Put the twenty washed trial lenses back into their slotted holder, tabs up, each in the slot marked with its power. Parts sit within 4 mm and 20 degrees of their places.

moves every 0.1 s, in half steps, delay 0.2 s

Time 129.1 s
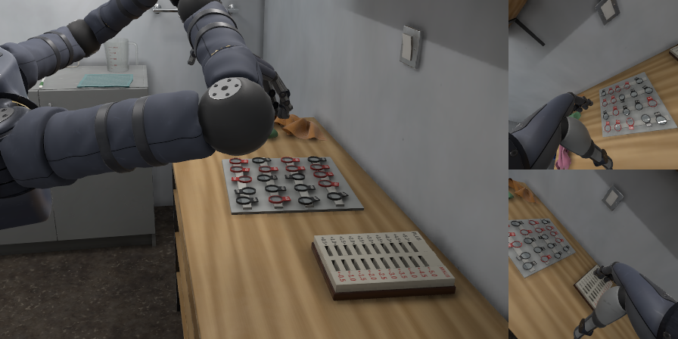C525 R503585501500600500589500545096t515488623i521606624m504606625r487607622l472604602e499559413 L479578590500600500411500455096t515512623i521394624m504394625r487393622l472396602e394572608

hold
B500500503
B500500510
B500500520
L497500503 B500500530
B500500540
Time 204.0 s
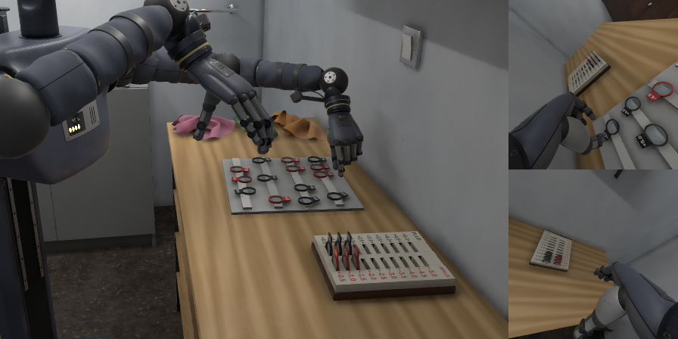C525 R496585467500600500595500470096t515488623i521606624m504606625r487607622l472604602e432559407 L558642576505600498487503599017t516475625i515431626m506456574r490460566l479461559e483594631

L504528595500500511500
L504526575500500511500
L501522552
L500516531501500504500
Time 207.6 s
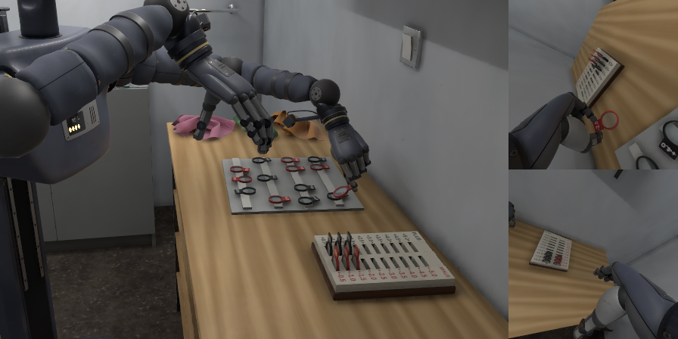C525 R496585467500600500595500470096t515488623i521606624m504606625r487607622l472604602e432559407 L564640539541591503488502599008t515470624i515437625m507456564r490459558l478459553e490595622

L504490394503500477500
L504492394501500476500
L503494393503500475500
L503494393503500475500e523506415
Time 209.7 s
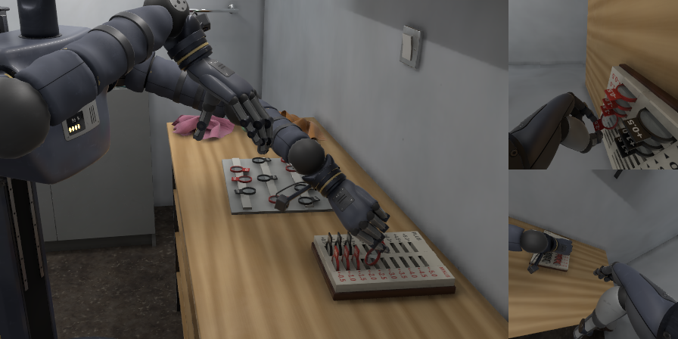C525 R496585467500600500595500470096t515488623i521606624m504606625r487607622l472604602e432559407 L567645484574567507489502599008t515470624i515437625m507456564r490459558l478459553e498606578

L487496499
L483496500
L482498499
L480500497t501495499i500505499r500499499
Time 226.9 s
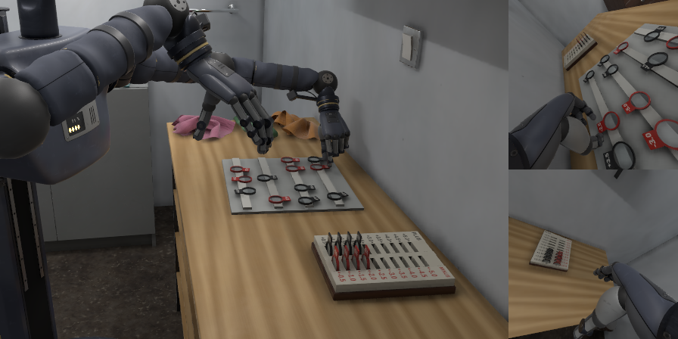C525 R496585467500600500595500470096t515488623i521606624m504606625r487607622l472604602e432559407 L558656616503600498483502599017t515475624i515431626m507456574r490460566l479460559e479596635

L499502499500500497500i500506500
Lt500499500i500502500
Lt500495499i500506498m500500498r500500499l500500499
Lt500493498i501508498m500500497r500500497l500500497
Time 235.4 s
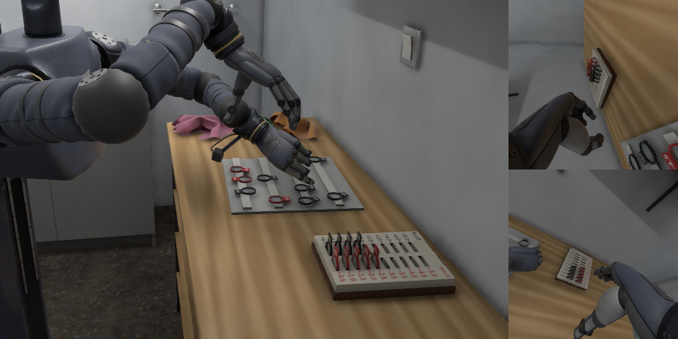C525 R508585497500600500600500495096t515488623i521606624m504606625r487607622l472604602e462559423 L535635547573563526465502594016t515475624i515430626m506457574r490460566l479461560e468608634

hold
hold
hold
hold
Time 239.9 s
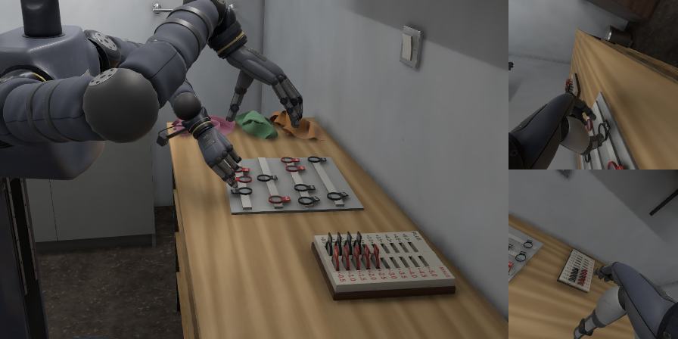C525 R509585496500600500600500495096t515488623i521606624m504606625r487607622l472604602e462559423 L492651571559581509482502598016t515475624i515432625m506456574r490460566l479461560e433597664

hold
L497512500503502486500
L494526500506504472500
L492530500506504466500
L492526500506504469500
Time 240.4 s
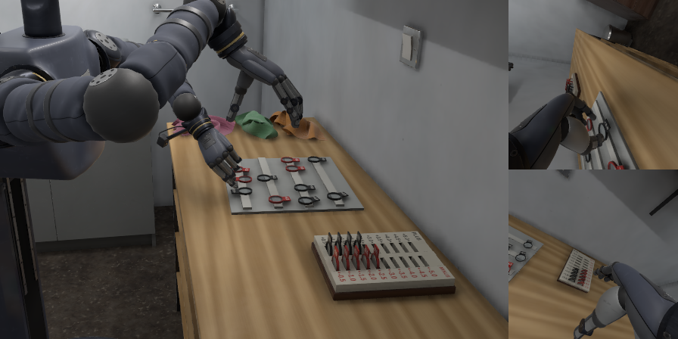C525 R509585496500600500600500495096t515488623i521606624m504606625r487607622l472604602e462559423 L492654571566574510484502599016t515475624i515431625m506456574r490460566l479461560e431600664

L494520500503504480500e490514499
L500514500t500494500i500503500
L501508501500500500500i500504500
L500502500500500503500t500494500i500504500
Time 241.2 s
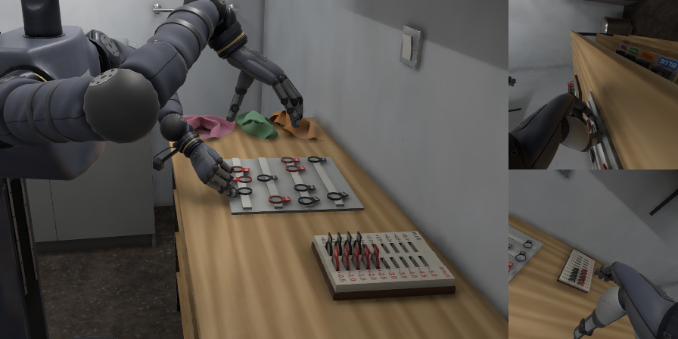C525 R509585496500600500600500495096t515488623i521606624m504606625r487607622l472604602e462559423 L491658571576564509487501599009t515470625i515435625m506456574r490460566l479461559e428603663

L501492499500500503500m500500497r500500497l501500497
L504482499499500504500i501505499m500500497r500500497l501499498
L513468499499498507500i501506499m500500497l500499498
L525454494499496513500m500500497r500499498l500499498
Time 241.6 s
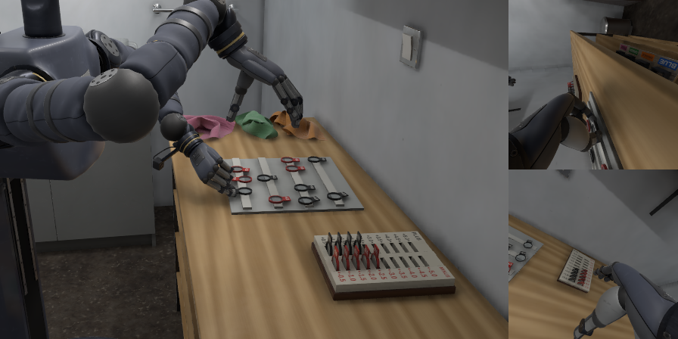C525 R509585497500600500600500495096t515488623i521606624m504606625r487607622l472604602e462559423 L492656571575566509487502599008t515468624i515435625m507456570r490460562l479460556e429602664

L545444489497494520500t501495499m500500497
L564440484494490525500r500499499
L576442483494488528500t501494499i501507499r499499499l500500499
L579448480493488530500
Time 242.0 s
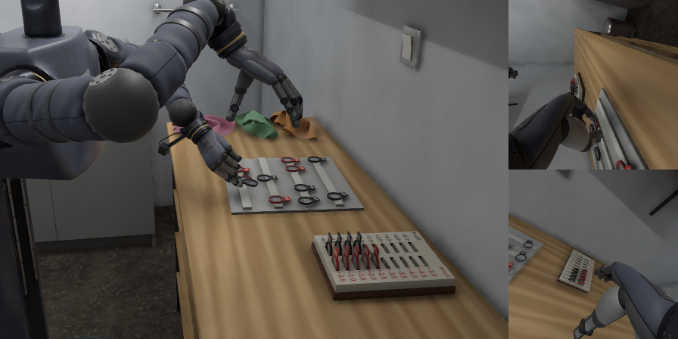C525 R508585497500600500600500495096t515488623i521606624m504606625r487607622l472604602e462559423 L498647570567573510483502599008t515469624i515435625m507456567r491459560l479459554e438598662

L581456479493488530500i501507498r500499499
L576462480491488528500t501493498m500499499r500499499
L557474486493492524500r500499498l500499499
L535484493494494517500t500492498
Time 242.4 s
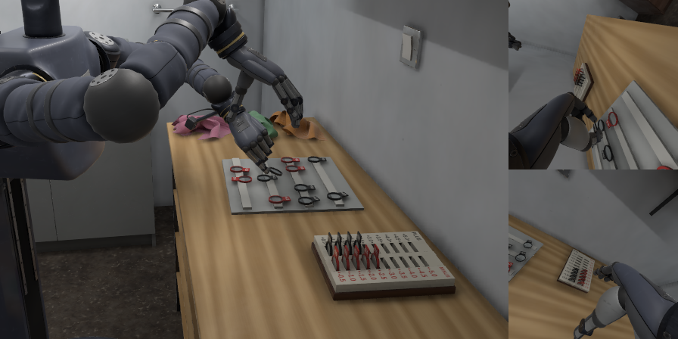C525 R509585497500600500600500495096t515488623i521606624m504606625r487607622l472604602e462559423 L515637566549586512474502596008t515469625i516436625m507456566r490458559l478459553e453595654

L514494497
hold
hold
hold
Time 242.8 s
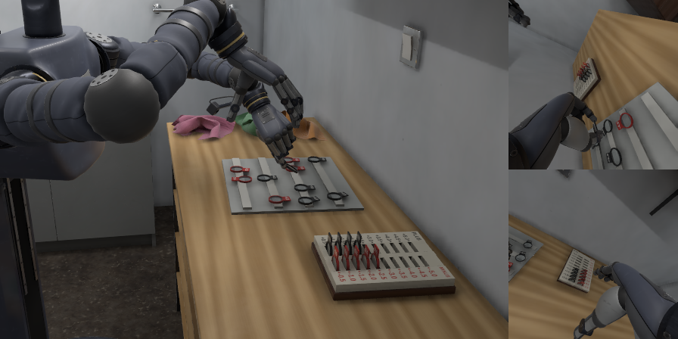C525 R509585497500600500600500495096t515488623i521606624m504606625r487607622l472604602e462559423 L522634564540591511470502595008t515469624i516436625m507455565r490458557l478459552e457595651

L500500500 B500500499
B500500491
B500500475
L500500497 B500500458
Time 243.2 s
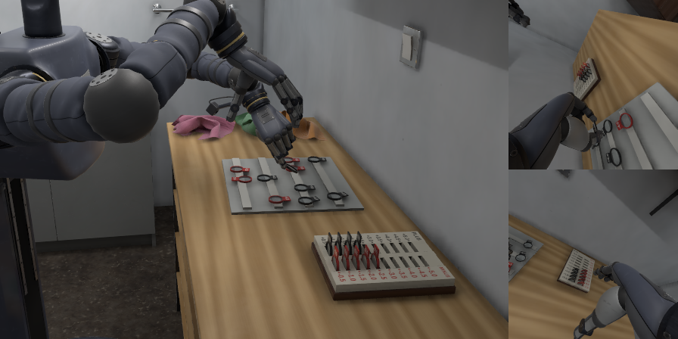C525 R509585496500600500600500495096t515488623i521606624m504606625r487607622l472604602e461559422 L522635564540591511470502595008t515469624i516436625m507455565r490458557l478459552e458595650

R499500493 B500500444
L500500494 B500500436
B500500433
L499498499 B500500435
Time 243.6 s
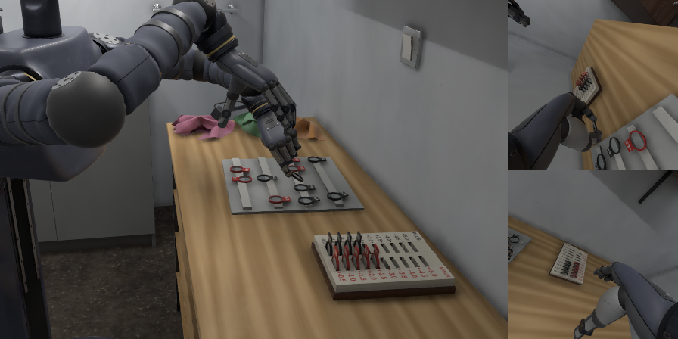C525 R501585477500600500598500479096t515488623i521606624m504606625r487607622l472604602e443559412 L525635542541591504486502599008t515469624i516436625m507455565r490458557l478459552e475595638

B500500442
B500500454
L500500503 B500500470
B500500487
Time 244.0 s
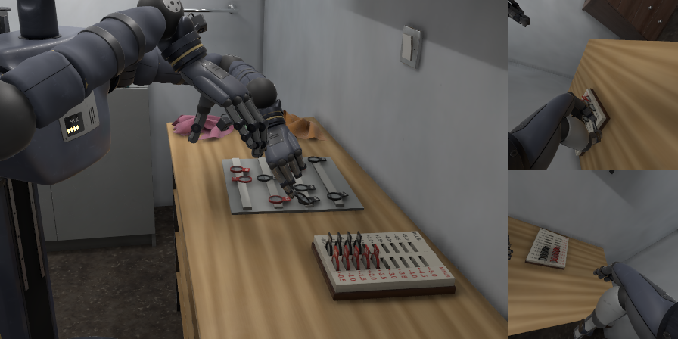C525 R490585458500600500593500463096t515488623i521606624m504606625r487607622l472604602e421559404 L524634517541591497503502600008t515469624i516436625m507455565r490458557l478459552e493595621

R503500506 L501500507
hold
hold
hold
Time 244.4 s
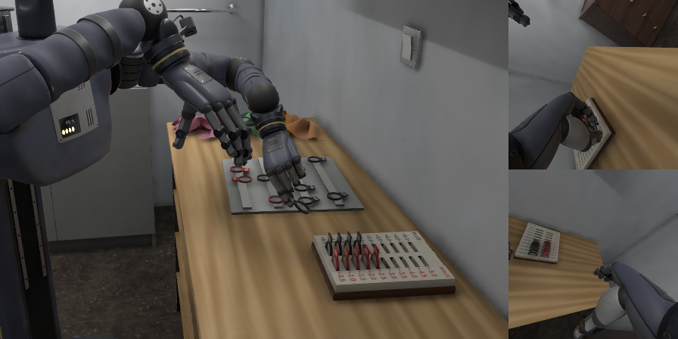C525 R488585456500600500592500461096t515488623i521606624m504606625r487607622l472604602e418559403 L524635515541591496505502600008t515469624i516436625m507455565r490458557l478459552e494595619

hold
hold
L500500500
hold
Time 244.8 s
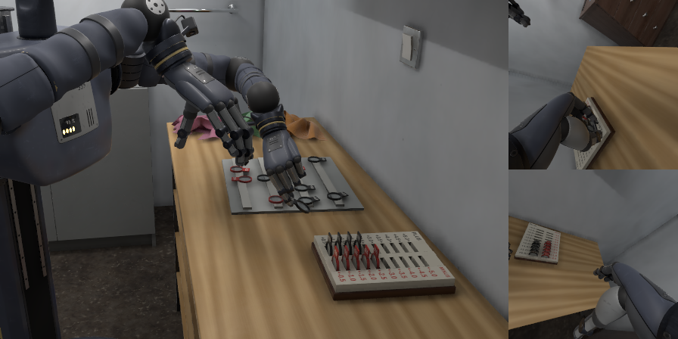C525 R488585456500600500592500461096t515488623i521606624m504606625r487607622l472604602e419559403 L524634515541591496505502600008t515469624i516436625m507455565r490458557l478459552e494595619

Lt502493498m500500499
L501498499
L513494493500498506500
L531488486500496511500
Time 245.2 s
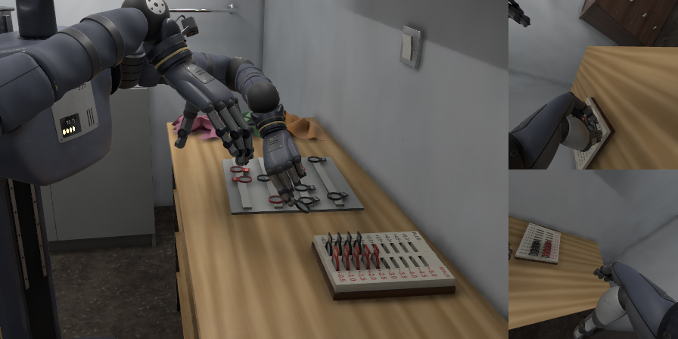C525 R488585456500600500592500461096t515488623i521606624m504606625r487607622l472604602e419559403 L524635515541591496505502600008t515469624i516436625m507455565r490458557l478459552e494595619

L559484475501492518500
L583478462500490525500
L595478456500488531500
L596482455499488533500
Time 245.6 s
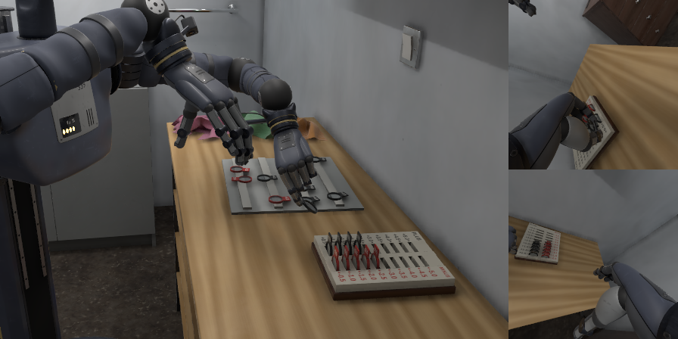C525 R488585456500600500592500461096t515488623i521606624m504606625r487607622l472604602e419559403 L536631510528596498500502600008t516469624i516436625m507455564r490458557l478459552e499594609

L593494458497488531500
L591506460497488528500
L574524469497490523500
L551538477499492516500
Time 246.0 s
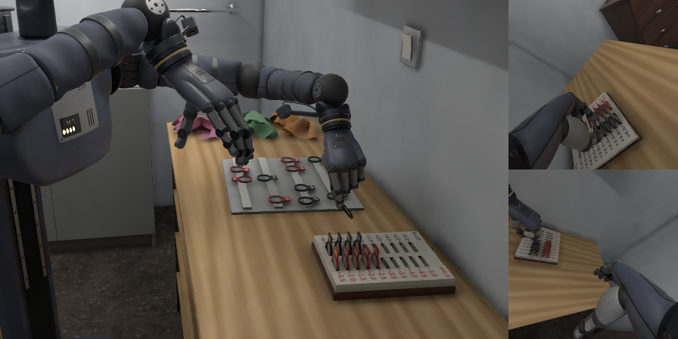C525 R488585456500600500592500461096t515488623i521606624m504606625r487607622l472604602e419559403 L555630500505600498491502600008t516469624i516436625m507455564r490458557l478459552e505593587

L528538489500494508500
L513528499t500493498
L504516501
hold
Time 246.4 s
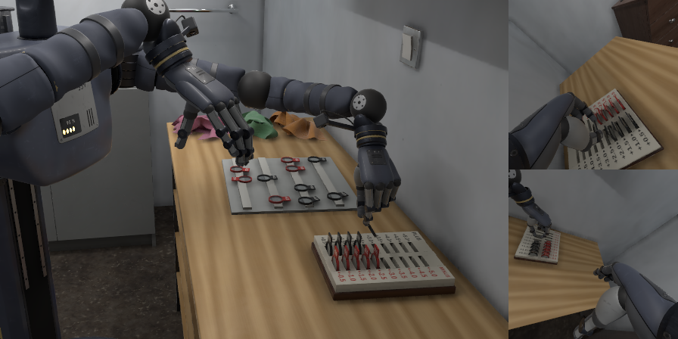C525 R489585456500600500592500461096t515488623i521606624m504606625r487607622l472604602e419559403 L561636497496600497487502599008t516469624i516436625m507455564r490458557l478459552e506595576

hold
hold
hold
hold
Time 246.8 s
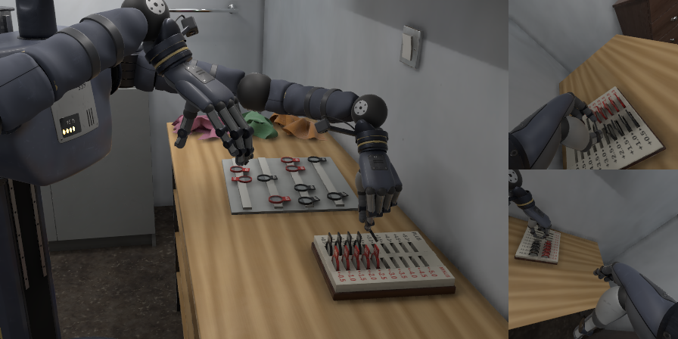C525 R488585456500600500592500461096t515488623i521606624m504606625r487607622l472604602e419559403 L562638497497600497487502599008t515469624i516436625m507455564r490458557l478459552e506595576

L499520504
L499538507e497512508
L500534506
L504514501499500499500
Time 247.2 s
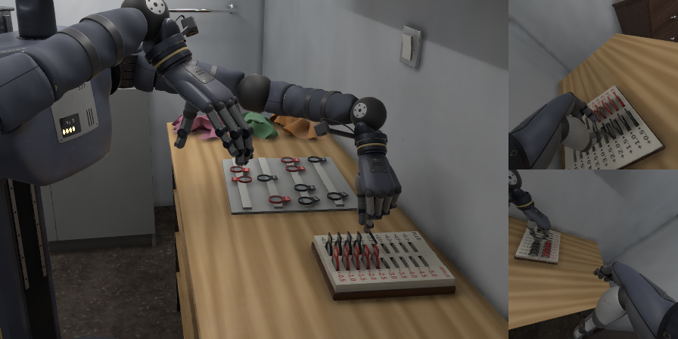C525 R488585456500600500592500461096t515488623i521606624m504606625r487607622l472604602e419559403 L561642498497600498487502599008t515469624i516436625m507455564r490458557l478459552e505597577

L506506500
L507502501
L513498501
L518494501
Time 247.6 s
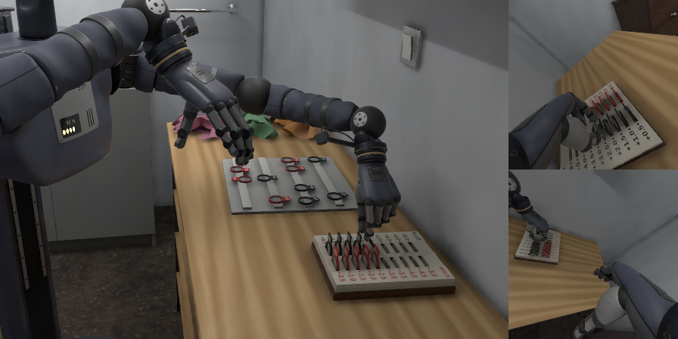C525 R488585456500600500592500461096t515488623i521606624m504606625r487607622l472604602e419559403 L563644498497600497487503599008t515469624i516436625m507455564r490458557l478459552e505597576

L520496503
L520500503t500495499i501505499
L518504501t500498500i500502500
L517508503t500501500i500499500
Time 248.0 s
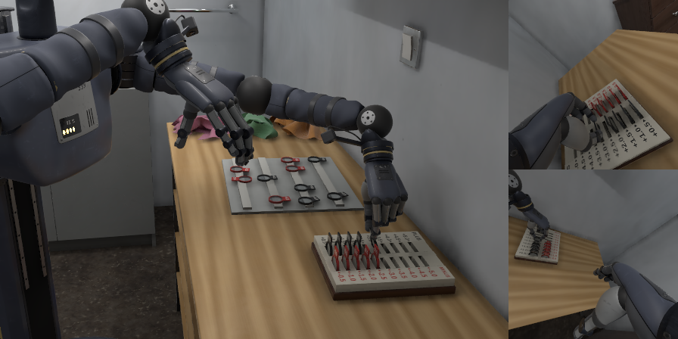C525 R488585456500600500592500461096t515488623i521606624m504606625r487607622l472604602e419559403 L567644498497600497487503599008t515469624i516436625m507455564r490458557l478459552e505596572

L510506501t500502500i500498500
Lt500503500i500497500
Lt500504500i500496500
Lt500504500i500498500m500501503r500500502l500500502
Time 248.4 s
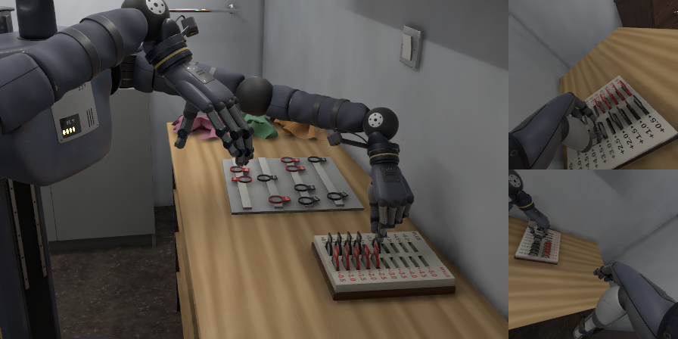C525 R488585456500600500592500461096t515488623i521606624m504606625r487607622l472604602e419559403 L569645499497600497487503599013t515472625i516433626m507455564r490458557l478459552e505595568

L500500500m500501506r500502503
L500498500m500500506r500503504l501502503
L500484506t500501500m500500506r500502504l500501503
L499470518i499500500m500500502r500501503l500500503
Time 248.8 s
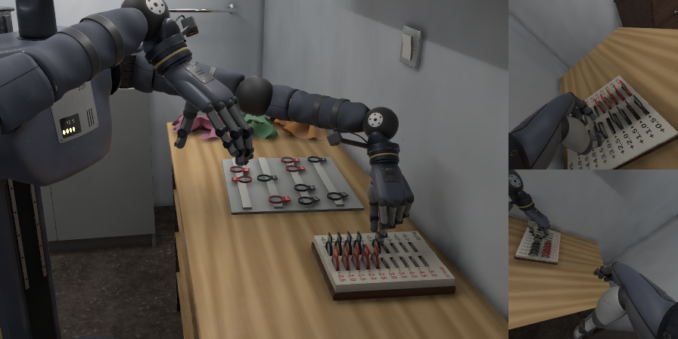C525 R488585456500600500592500461096t515488623i521606624m504606625r487607622l472604602e419559403 L569644499497600497487503599016t515475625i516431626m507456570r490460561l478460555e505595568

L496464549500500503500m499500502r500500502l500500502
L494468582500500506500m499500502r500500502l500500502
L494482599499500507500r500500502
L494496602499502507500e493500581
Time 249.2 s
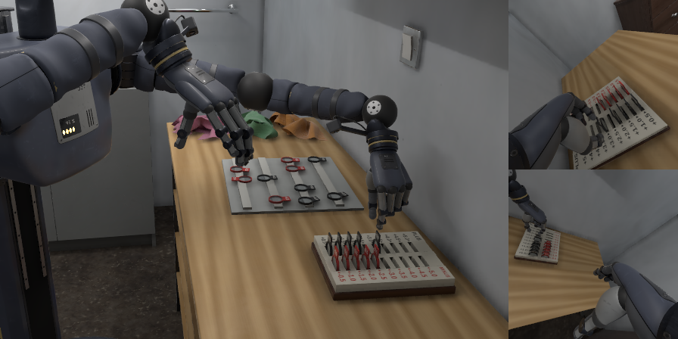C525 R488585456500600500592500461096t515488623i521606624m504606625r487607622l472604602e419559403 L568638508496600497487502599017t515475625i515431626m506456573r490460564l478460558e506594579

L494506602499502507500r500499501l501501501
L493508600500500508500r500499501l501501501
L493512600499500510500
L494516599499500510500
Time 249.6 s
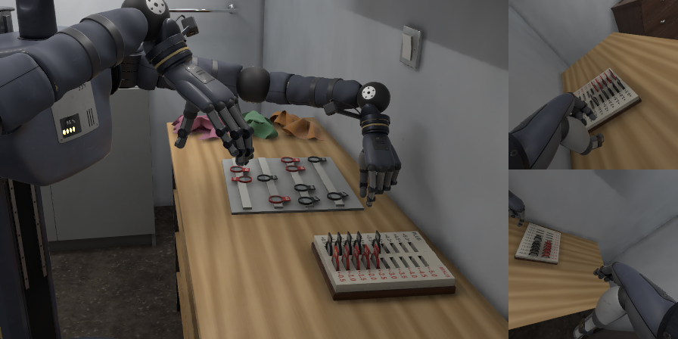C525 R488585456500600500592500461096t515488623i521606624m504606625r487607622l472604602e419559403 L566639533490599496487503599017t515475625i515431626m506457574r490460566l479461559e504595596

L496522600500500508500
L494524599500500508500
L494526599499500510500
L496530595499500513500
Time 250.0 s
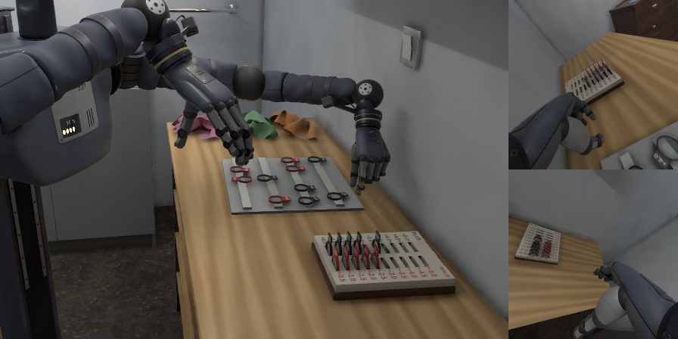C525 R488585456500600500592500461096t515488623i521606624m504606625r487607622l472604602e419559403 L565643552485599495487503599017t515475625i515431626m506457574r490460566l479461559e500597606

L496530578500502511500
L497528559500502511500
L499522535500500508500
L500516514499500507500
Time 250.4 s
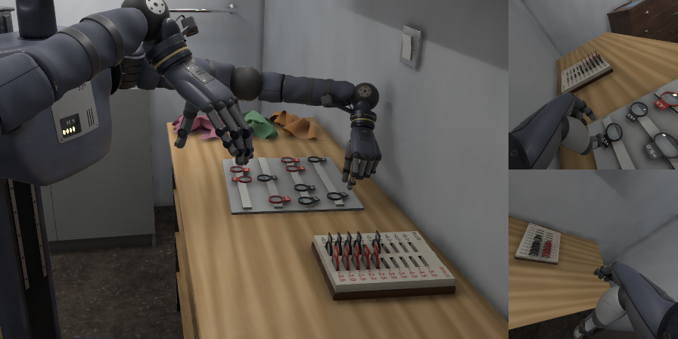C525 R488585456500600500592500461096t515488623i521606624m504606625r487607622l472604602e419559403 L564649570475597494487503599017t515475625i515431626m506457574r490460566l479461559e499598608

L500508506
L501502501501500501500
hold
L499498499
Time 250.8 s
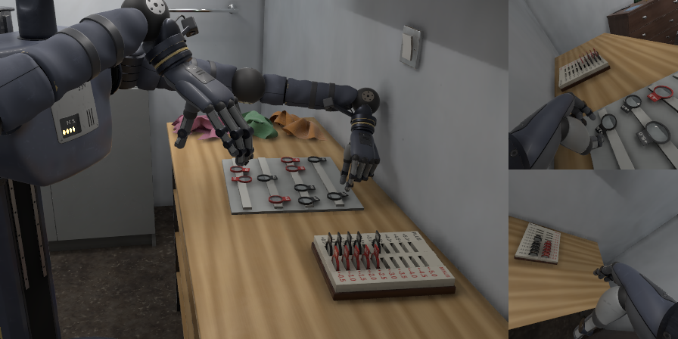C525 R488585456500600500592500461096t515488623i521606624m504606625r487607622l472604602e419559403 L564651571473596494487503599017t515475625i515431626m506457574r490460566l479461559e500598605

hold
hold
hold
L501506501500488500500
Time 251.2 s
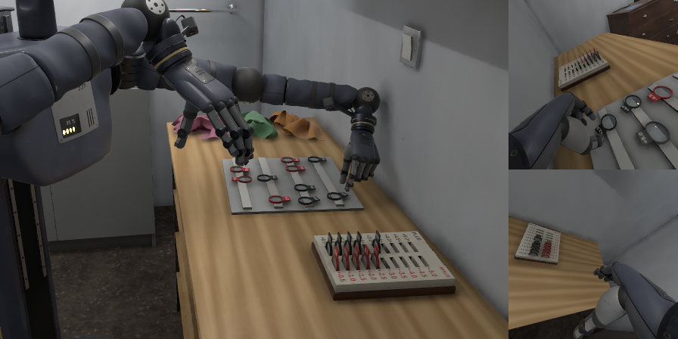C525 R488585456500600500592500461096t515488623i521606624m504606625r487607622l472604602e419559403 L564651571473596494487502599017t515475625i515431626m506457574r490460566l479461559e500598605

L501514501500478500500e482508538
L501516504499474501500e479506541
L501514504499472501500
L501516504499472501500
